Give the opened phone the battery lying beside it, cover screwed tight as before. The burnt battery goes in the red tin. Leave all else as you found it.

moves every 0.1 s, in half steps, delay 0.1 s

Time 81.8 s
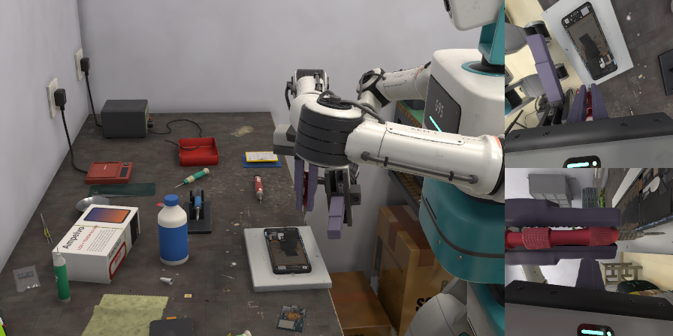C524 R544638487481505402516599502000e586604616 L534641521503600507406500534011e532570441

L498500501500602500500
L499500503501602502500e502508516
L499500503501602502500
L498500501500602500500
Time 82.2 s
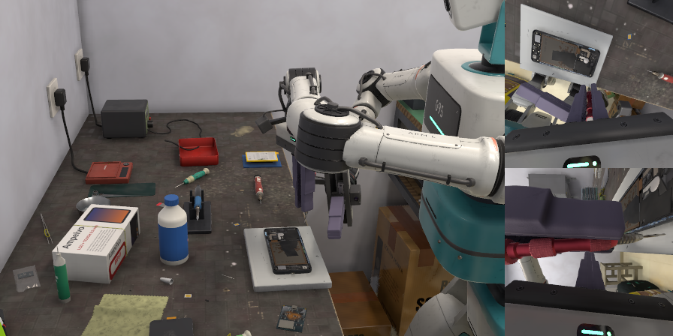C524 R544638487481505402516599502000e586604616 L533642521506600503457500590011e532573443

L499500503500594500500e505500517
L499500503500558500500
L500500500500520500500
hold
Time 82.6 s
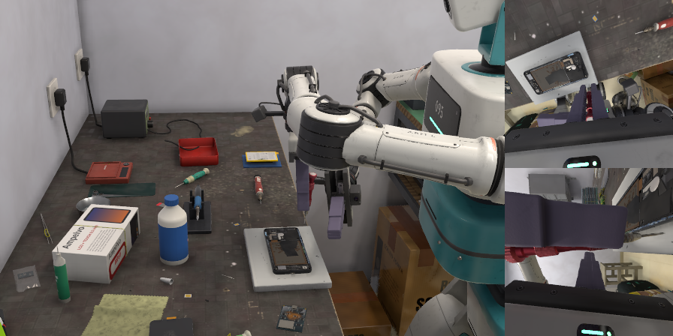C524 R544638487481505402516599502000e586605616 L533642521507600499511500599011e533574447

hold
hold
L488494496500526500500
L475492491500554500500
L460496486500562500500
